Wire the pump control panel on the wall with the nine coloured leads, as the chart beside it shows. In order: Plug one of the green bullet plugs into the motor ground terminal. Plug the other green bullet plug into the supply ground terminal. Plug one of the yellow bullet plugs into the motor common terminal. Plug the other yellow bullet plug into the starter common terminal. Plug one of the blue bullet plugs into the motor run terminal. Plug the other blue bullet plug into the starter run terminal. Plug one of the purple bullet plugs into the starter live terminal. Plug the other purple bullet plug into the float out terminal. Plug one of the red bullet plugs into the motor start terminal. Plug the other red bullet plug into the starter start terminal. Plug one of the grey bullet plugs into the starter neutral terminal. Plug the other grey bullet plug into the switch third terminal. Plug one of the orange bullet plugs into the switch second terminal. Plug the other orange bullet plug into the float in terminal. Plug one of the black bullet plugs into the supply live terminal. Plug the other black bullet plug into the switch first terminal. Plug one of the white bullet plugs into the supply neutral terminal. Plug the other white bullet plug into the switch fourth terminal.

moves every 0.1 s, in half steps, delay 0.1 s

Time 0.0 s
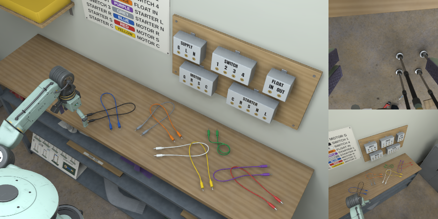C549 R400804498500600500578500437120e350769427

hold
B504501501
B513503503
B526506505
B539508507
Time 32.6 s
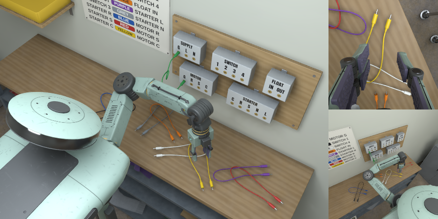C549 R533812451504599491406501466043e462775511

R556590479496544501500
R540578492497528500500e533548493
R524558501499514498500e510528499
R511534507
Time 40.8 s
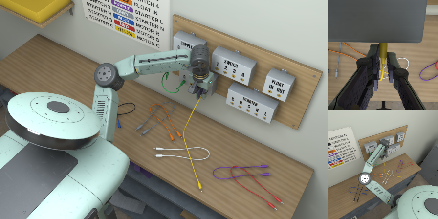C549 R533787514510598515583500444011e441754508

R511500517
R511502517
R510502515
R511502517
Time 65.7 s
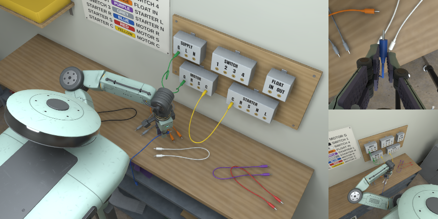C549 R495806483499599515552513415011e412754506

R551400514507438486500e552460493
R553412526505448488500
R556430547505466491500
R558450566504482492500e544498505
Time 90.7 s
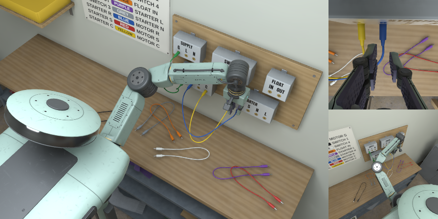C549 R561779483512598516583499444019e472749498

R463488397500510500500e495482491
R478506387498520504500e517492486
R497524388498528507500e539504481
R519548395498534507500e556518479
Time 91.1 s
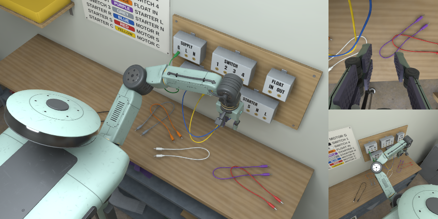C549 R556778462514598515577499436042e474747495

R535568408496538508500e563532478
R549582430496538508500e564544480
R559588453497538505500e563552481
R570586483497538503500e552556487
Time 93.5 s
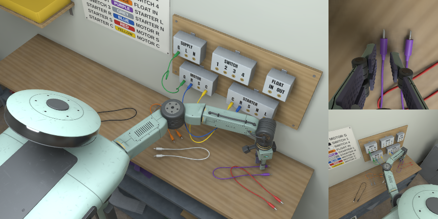C549 R597844463512599501506500400021e502786486

R500516500
hold
hold
R500504500500500500479
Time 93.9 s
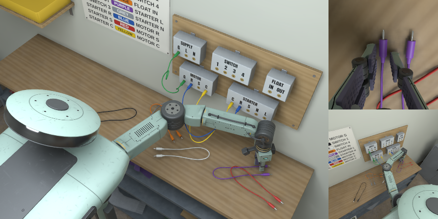C549 R597846463512599501506500400021e502787486

hold
hold
hold
hold
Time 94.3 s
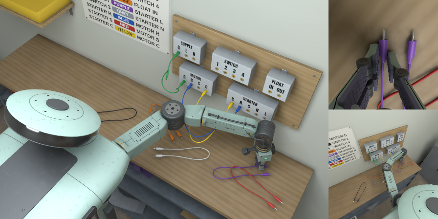C549 R597846463512599501506500400012e502787486

hold
hold
hold
R499492498500498497500
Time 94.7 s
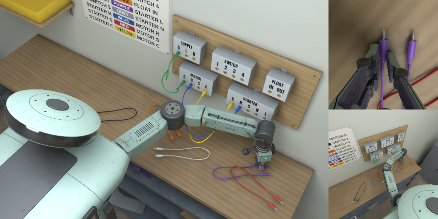C549 R597846463512599501506500400011e502787486

R497482497499494496500
R497462497499490496500
R495446494498486494500
R492434494498482491500e485462513
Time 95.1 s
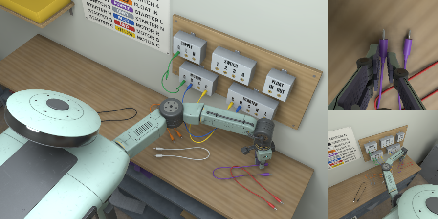C549 R596839462515599501513499401011e500784488

R489426493498480491500e480456514
R487416490497478490500e479456512
R485414489497476490500e478458511
R485414492497476490500e479458510
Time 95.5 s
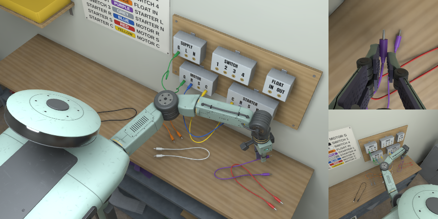C549 R593822460523597503529496404011e496775491

R485410492495474488500e478456508
R485410492495476488500e478458505
R485412492495476488500e481458503
R488412495495476488500e480458501
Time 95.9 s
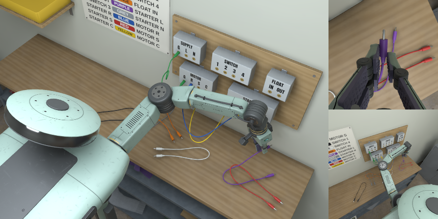C549 R590802459531595505546489412011e491765492

R487412497493476488500e480458498
R489412499493478488500e483464499
R489414499493478488500e492484499
R489414499493478488500e495484497
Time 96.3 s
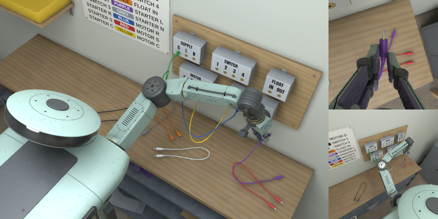C549 R587783458539592506559480422011e487758492

R489414499493476488500
R487412497493478488500
R487412497491478486500e498482491
R487412500491478486500e499484490
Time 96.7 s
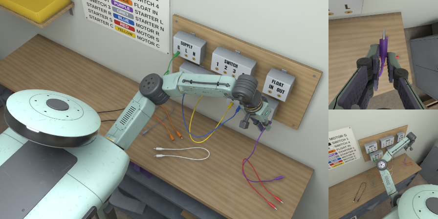C549 R585764458547588507569469434011e486753490

R489420499491482489500e497474487
R490428498494486492500
R492436499495488494500
R493444501495490494500
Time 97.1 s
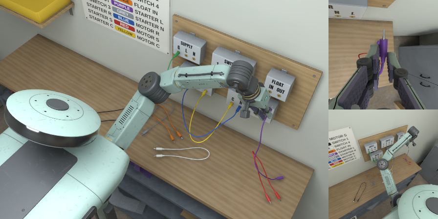C549 R582748458551586508574461445011e485747487

R493450501498492494500
R494466500499494496500
R497478497
R500490500
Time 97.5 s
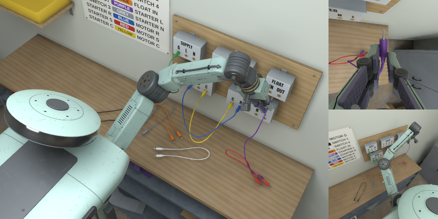C549 R581740458553584509575458449011e485744485

R500496500
hold
hold
hold
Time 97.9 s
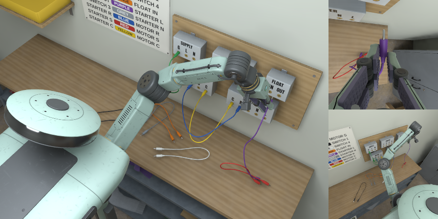C549 R581739458553584509575458448011e485743484

hold
hold
hold
hold
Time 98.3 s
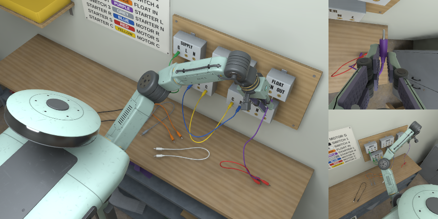C549 R581739458553584509575458448011e485743484

hold
hold
hold
R497494500500500497500
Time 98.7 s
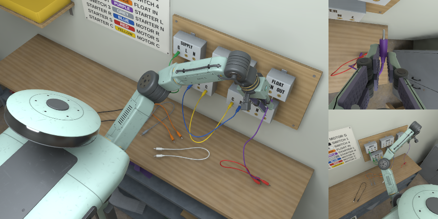C549 R581739458553584509575458448011e485743484

R494486500502498493500
R490476501504498489500e495508509
R487466500506498485500e492506512
R484462503506496482500
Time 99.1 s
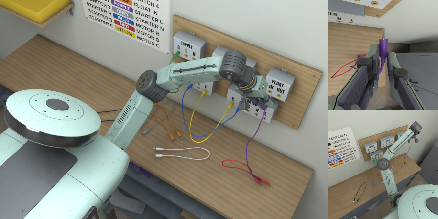C549 R579735458560580512572454448011e483744486

R481456503507496481500
R482456500509498479500e485502513
R482456500509498479500e493508511
R484460500507496481500e492504509
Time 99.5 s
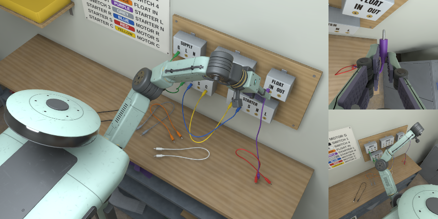C549 R575725458571569518565447447011e480744489

R486464502506496482500e485494507
R489472499505498488500
R493482501502500493500
R497492500502500496500
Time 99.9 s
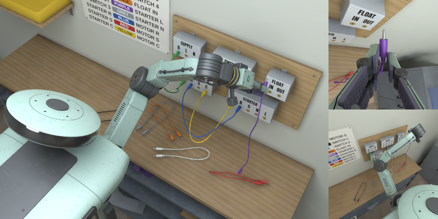C549 R573719458576561521561442446011e477743490

hold
hold
hold
hold
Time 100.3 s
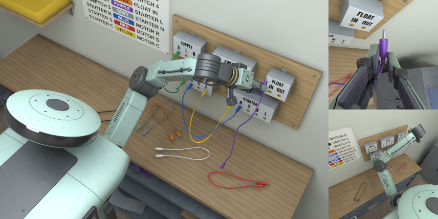C549 R573719458577560522561442446011e477743490

hold
hold
hold
hold
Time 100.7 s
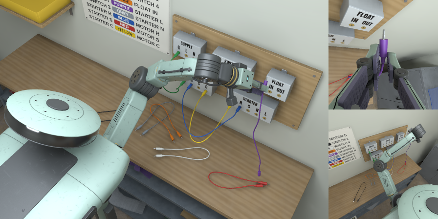C549 R573719458577560522561442446011e477743490

hold
hold
hold
hold
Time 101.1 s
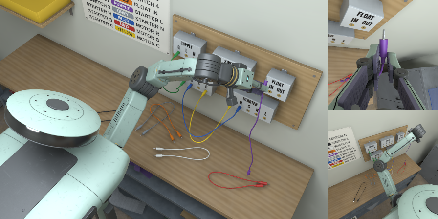C549 R573719458577560522561442446011e477743490

hold
hold
hold
hold
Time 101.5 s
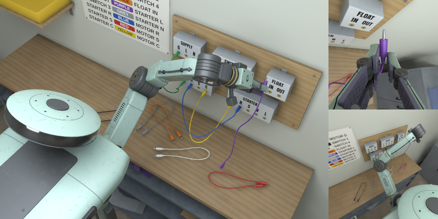C549 R573719458577560522561442446011e477743490

hold
hold
hold
hold
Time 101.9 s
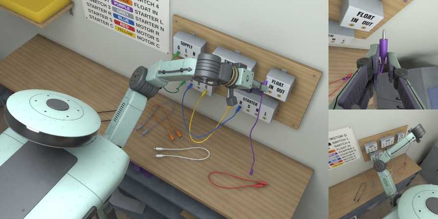C549 R573719458577560522561442446011e477743490

hold
hold
hold
hold
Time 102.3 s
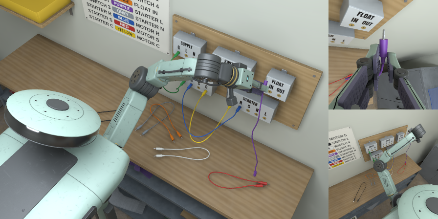C549 R573719458577560522561442446011e477743490

hold
hold
hold
hold
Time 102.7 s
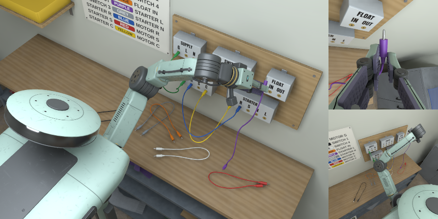C549 R573719458577560522561442446011e477743490

hold
hold
hold
hold
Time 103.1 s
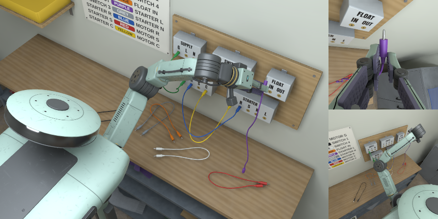C549 R573719458577560522561442446011e477743490

hold
hold
hold
hold
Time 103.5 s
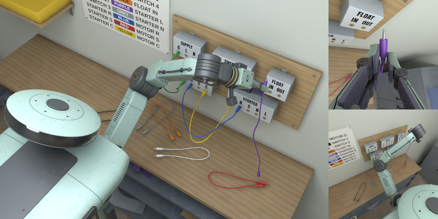C549 R573719458577560522561442446011e477743490

hold
hold
hold
hold
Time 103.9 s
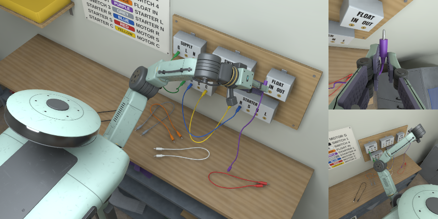C549 R573719458577560522561442446011e477743490

hold
hold
hold
hold
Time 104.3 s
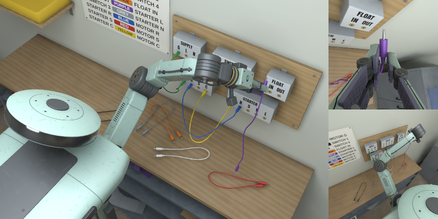C549 R573719458577560522561442446011e477743490

hold
hold
hold
hold
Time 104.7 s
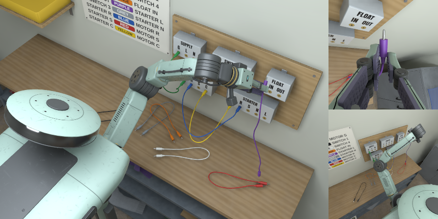C549 R573719458577560522561442446011e477743490

hold
hold
hold
hold
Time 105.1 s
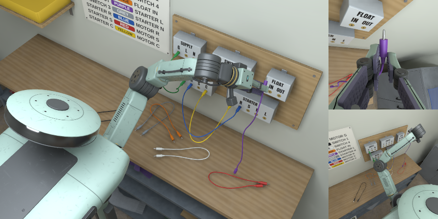C549 R573719458577560522561442446011e477743490

hold
hold
hold
hold
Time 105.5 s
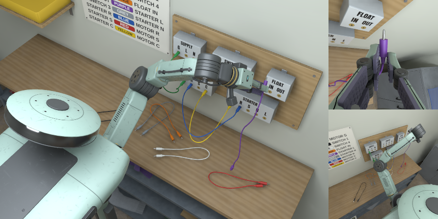C549 R573719458577560522561442446011e477743490

hold
hold
hold
hold
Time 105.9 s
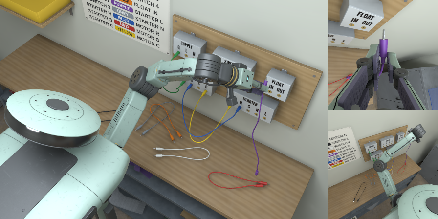C549 R573719458577560522561442446011e477743490

hold
hold
hold
hold
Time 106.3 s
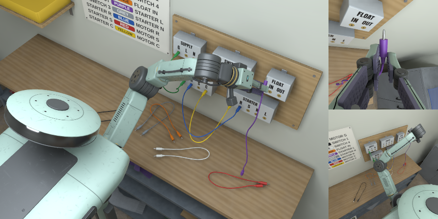C549 R573719458577560522561442446011e477743490

hold
hold
hold
hold
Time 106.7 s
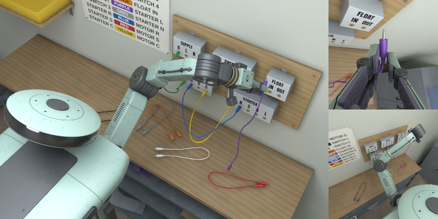C549 R573719458577560522561442446011e477743490

hold
hold
hold
hold
